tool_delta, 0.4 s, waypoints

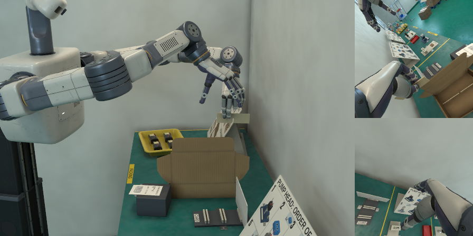R 126 374 1303, 0 100 0, 97 0 -25, 96, tips 15 -12 123, 21 106 124, 4 106 125, -13 107 122, -28 104 102. L 175 508 1583, 0 100 -1, 11 1 99, 0, tips 15 -38 124, 24 -52 125, 7 -51 126, -10 -43 56, -22 -42 51. Base. Camera 846, -1 31 95, 100 2 0

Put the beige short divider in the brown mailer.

R500500501 L522570535499501556501t501490496i499504499m499506497r500500500l501501501 B500500500
